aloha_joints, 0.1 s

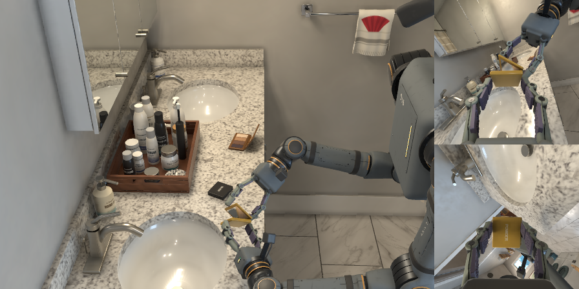R joints -12 3 116 50 -59 79, 503 -79 151, 63 64 -44, -70 23 -67, 59. L joints 2 -3 81 92 -70 -123, 505 -17 139, 34 -94 4, -85 -33 -41, 59. Torso joints 890. Camera 446 1049 1106, 8 -83 -55, -100 -7 -4
[0.031, -0.053, 1.411, 1.610, -1.219, -2.144, 0.56, -0.209, 0.047, 2.030, 0.869, -1.030, 1.383, 0.56, 0.890]

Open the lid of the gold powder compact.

[0.030, -0.053, 1.407, 1.615, -1.218, -2.149, 0.47, -0.235, 0.043, 2.033, 0.885, -0.976, 1.370, 0.72, 0.890]
